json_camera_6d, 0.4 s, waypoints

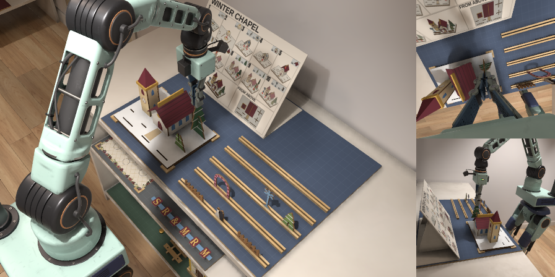R -32 -113 1280, 0 64 77, 66 57 -48, 3. Base. Camera 1914, 0 -64 -77
{"arm": {"position": [-0.032, -0.113, 1.280], "rotation": [0.750, -0.509, 0.422, 0.661, 0.573, -0.484], "gripper": 0.003}, "base": [0.000, 0.000, 0.000]}

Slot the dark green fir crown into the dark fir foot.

{"arm": {"position": [-0.032, -0.106, 1.288], "rotation": [0.750, -0.510, 0.421, 0.661, 0.573, -0.484], "gripper": 0.000}, "base": [0.000, 0.000, 0.000]}
